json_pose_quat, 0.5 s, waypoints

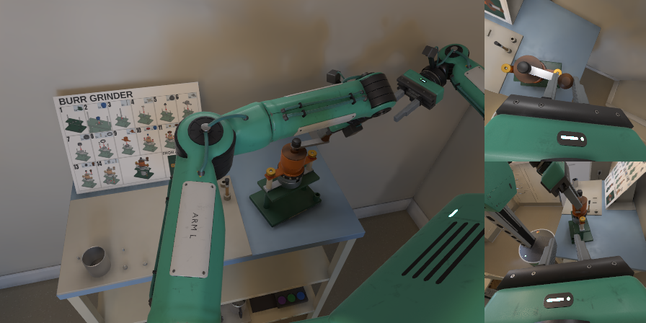R 664 -345 303, -30 83 -48, 94 34 0, 36. L 652 -167 269, 49 11 -86, 28 -96 4, 28. Base. Camera 26 197 841, 69 -15 -71, -18 -98 3
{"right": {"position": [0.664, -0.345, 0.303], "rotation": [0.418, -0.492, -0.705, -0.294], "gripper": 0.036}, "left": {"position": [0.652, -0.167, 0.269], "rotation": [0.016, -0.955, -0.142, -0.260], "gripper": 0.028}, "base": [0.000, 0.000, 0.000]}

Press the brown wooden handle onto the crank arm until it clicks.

{"left": {"position": [0.659, -0.164, 0.271], "rotation": [0.021, -0.949, -0.180, -0.258], "gripper": 0.000}}
